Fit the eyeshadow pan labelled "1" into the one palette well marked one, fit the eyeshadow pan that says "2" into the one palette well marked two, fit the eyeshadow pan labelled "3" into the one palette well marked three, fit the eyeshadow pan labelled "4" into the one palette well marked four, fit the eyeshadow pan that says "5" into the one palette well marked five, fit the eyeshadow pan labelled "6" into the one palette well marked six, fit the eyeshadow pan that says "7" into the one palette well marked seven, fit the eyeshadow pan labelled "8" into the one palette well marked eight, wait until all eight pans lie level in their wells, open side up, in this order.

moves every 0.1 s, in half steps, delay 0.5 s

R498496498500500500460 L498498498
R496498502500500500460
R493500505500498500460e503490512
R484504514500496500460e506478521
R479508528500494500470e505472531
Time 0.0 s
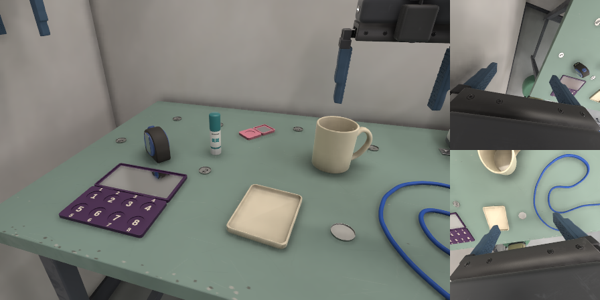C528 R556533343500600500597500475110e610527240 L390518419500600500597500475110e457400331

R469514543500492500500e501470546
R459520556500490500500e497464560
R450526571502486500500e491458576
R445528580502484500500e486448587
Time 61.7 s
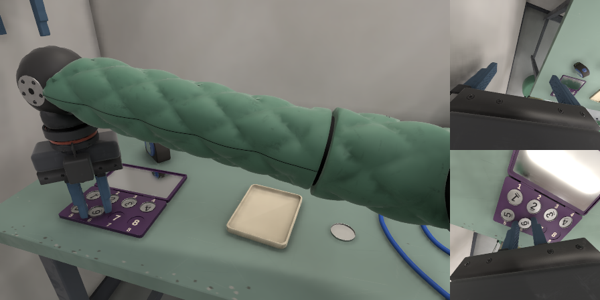C528 R447578341500600500593500536025e563535295 L389518419500600500597500475110e458400331

hold
hold
hold
hold
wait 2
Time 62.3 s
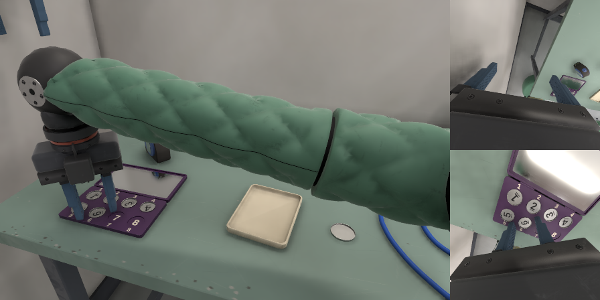C528 R447578341500600500593500536040e563535295 L389518419500600500597500475110e458400331

hold
hold
R500492498500500500509
R502488500
R510480503
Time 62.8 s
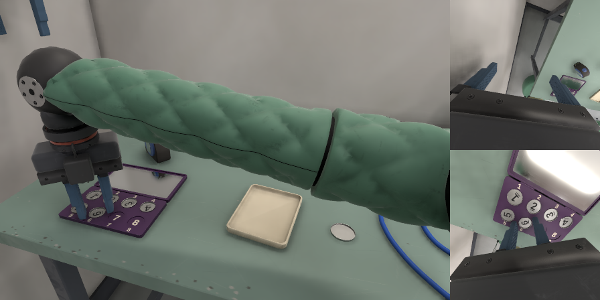C528 R447578341500600500593500536031e563535295 L389518419500600500597500475110e458400331

R519474506
R535466512500502500500
R550464520
R566466526500502500500
R581468531500504500500
R591470535e561462477
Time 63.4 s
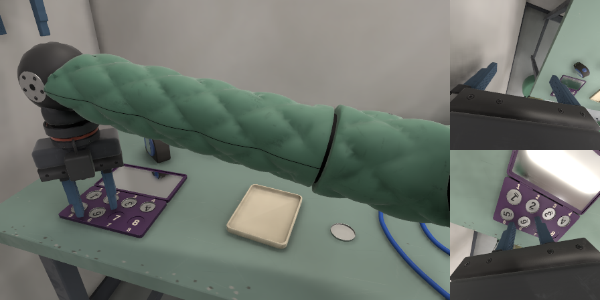C528 R449575341500600500593500536040e565534295 L389518419500600500597500475110e458400331

R595474535500502498500e559460477
R596476537500504498500
R596476537
R596474537500504500500
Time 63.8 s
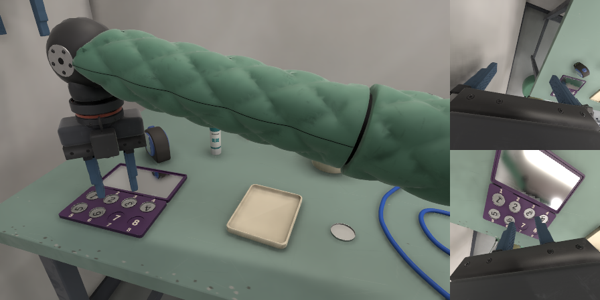C528 R461569346500600500594500535040e575528292 L390518419500600500597500475110e458400331

R598476537500504500500
R596476537500504500500
R594476537500504498500
R594474539502504498500e535466480
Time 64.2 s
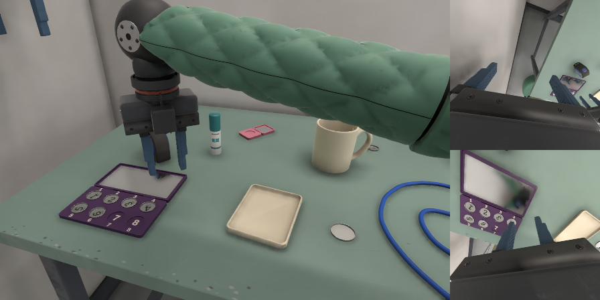C528 R481564354500600500595500532040e588520286 L390518419500600500597500475110e458400331

R594476539502504500500
R594476537500504500500
R596476537
R596476537500504498500
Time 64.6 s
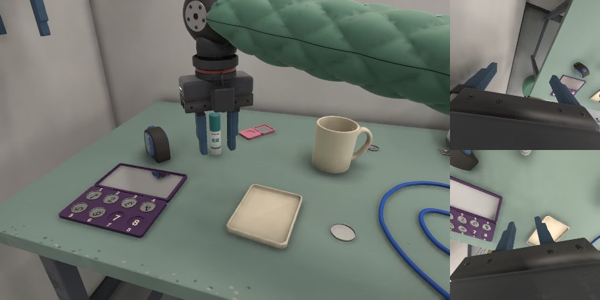C528 R503559363500600499595501530040e598514279 L390518419500600500597500475110e457400331

R598478537
R596478537500504500500
R596480537500504500500
R596482537502504498500e508478501
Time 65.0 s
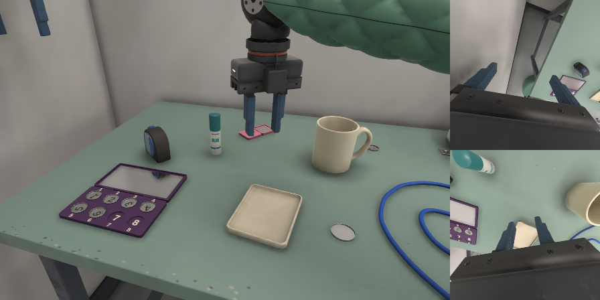C528 R524554371499600500596501527040e605507274 L390518419500600500597500475110e457400331

R594484537502504498500e506478505
R592490537
R587504532500502500500
R575520529500504500500
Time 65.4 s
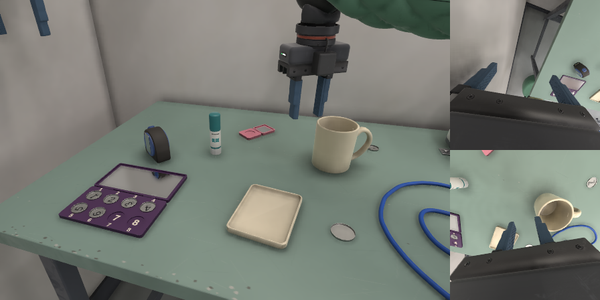C528 R545550380499600499597501525040e609502270 L390518419500600500597500475110e457400331

R566536526
R554556522
R548572518502502498500
R537580514
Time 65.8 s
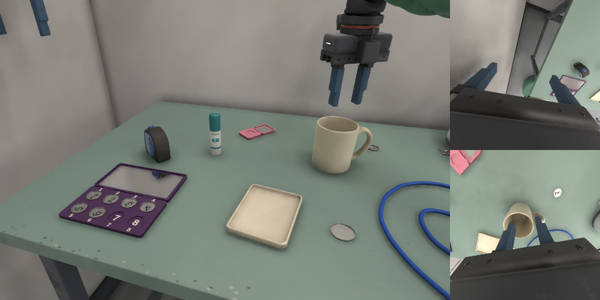C528 R566549388500600500597500522040e611498269 L390518419500600500597500475110e457400331

R527578511e475528521
R517566508
R514552504500502498500
R508536501
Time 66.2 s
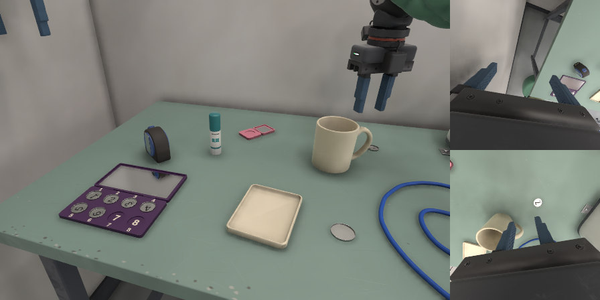C528 R580559394499600500598501521040e609501270 L390518419500600500597500475110e457400331

R502520500
R500510500
R498502500
hold
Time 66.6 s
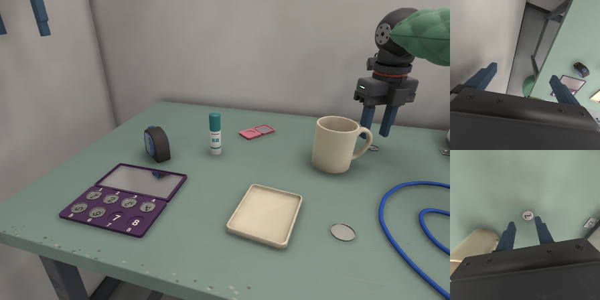C528 R586575396499600500598501520040e607506271 L390518419500600500597500475110e457400331

hold
hold
hold
hold
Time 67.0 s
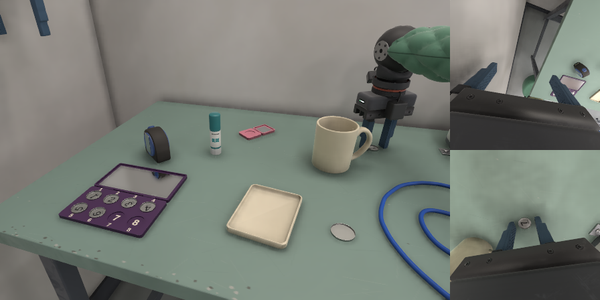C528 R587580396500600500598500519040e606507271 L390518419500600500597500475110e457400331

R496494498
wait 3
R496496500500500500482
hold
hold
